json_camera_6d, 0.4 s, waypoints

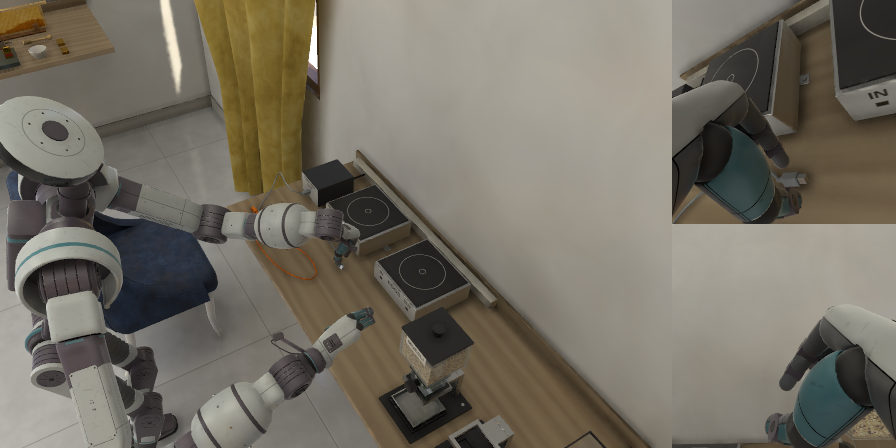R 68 246 1558, 51 -18 84, 66 -55 -51, 16, tips 22 32 153, 23 83 155, 9 54 93. L 23 109 1993, -16 71 69, -54 52 -66, 13, tips 21 -34 153, 23 -81 155, 9 -55 93. Base. Camera 1561, 0 -72 -70
{"right": {"position": [0.068, 0.246, 1.558], "rotation": [-0.552, -0.817, 0.163, 0.660, -0.548, -0.514], "gripper": 0.016, "thumb": [0.022, 0.032, 0.153], "index": [0.023, 0.083, 0.155], "middle": [0.009, 0.054, 0.093]}, "left": {"position": [0.023, 0.109, 1.993], "rotation": [0.828, 0.477, -0.296, -0.537, 0.520, -0.664], "gripper": 0.013, "thumb": [0.021, -0.034, 0.153], "index": [0.023, -0.081, 0.155], "middle": [0.009, -0.055, 0.093]}, "base": [0.000, 0.000, 0.000]}

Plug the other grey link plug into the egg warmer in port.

{"right": {"position": [0.070, 0.253, 1.546], "rotation": [-0.478, -0.877, 0.049, 0.707, -0.417, -0.571], "gripper": 0.016, "thumb": [0.021, 0.032, 0.153], "index": [0.022, 0.084, 0.154], "middle": [0.009, 0.054, 0.092]}, "left": {"position": [0.043, 0.104, 2.012], "rotation": [0.527, 0.787, -0.320, -0.753, 0.257, -0.606], "gripper": 0.013, "thumb": [0.022, -0.034, 0.153], "index": [0.023, -0.082, 0.155], "middle": [0.008, -0.055, 0.093]}, "base": [0.000, 0.000, 0.000]}
